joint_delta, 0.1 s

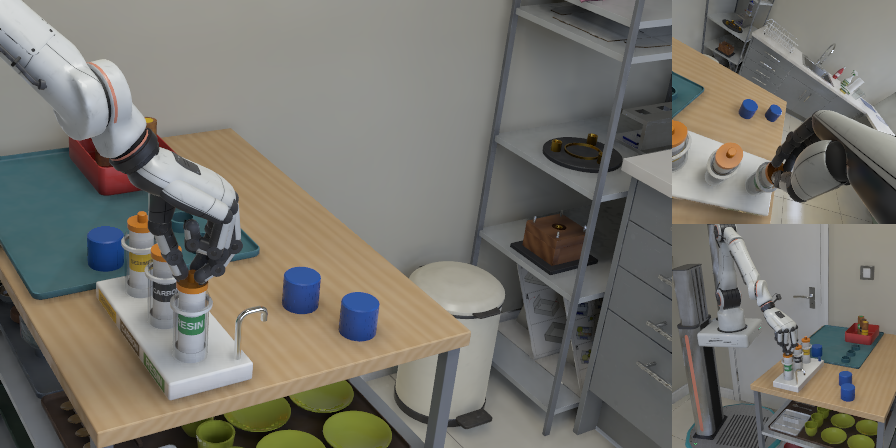R joints 48 4 127 34 21 -59, 452 -341 175, 0 1 -100, 87 -49 -1, 4, tips 21 53 176, 34 78 178, 8 79 178, -14 59 86, -30 57 78. Torso joints 556. Base. Camera -385 -1318 915, 67 58 -46, 68 -73 8

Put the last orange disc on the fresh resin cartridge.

R501501500506503489502t500500500i500502500m500502500r500500499l500500499 B500500500
